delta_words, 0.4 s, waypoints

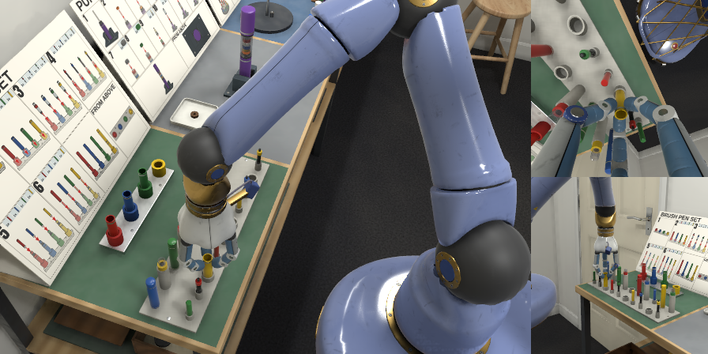R -44 730 450, 0 100 0, 21 0 -98, 13, tips 0 -12 148, 13 8 148, -14 8 148. Base. Camera 801, 6 75 66, 100 -7 0

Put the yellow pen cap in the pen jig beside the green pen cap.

R left 10 up 64 away 21 close 13t500510493i486492490m514492491
